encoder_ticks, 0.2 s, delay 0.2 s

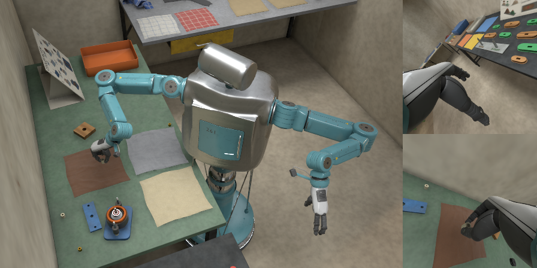R joints 45 84 -49 130 49 -107 122, 353 -463 172, 0 0 -100, 16 -99 0, 3, tips 16 33 124, 16 59 125, 6 44 65. L joints 119 93 -101 131 64 -85 65, 400 430 282, 0 0 -100, -88 -47 0, 96, tips 15 12 123, 21 -106 124, 4 -106 125. Torso joints 343. Base. Camera 1243 252 1512, -65 -20 -73, -33 94 3
2562,2999,1488,3527,2609,828,3436,3,16,33,124,16,59,125,6,44,65,3404,3105,903,3537,2774,1085,2789,96,15,12,123,21,-106,124,4,-106,125,343,0,0,2048

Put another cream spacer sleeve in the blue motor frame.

2562,3001,1487,3528,2609,830,3437,0,17,40,122,17,53,124,6,44,65,3404,3105,903,3537,2774,1084,2789,96,15,12,123,21,-106,124,4,-106,125,343,0,0,2185
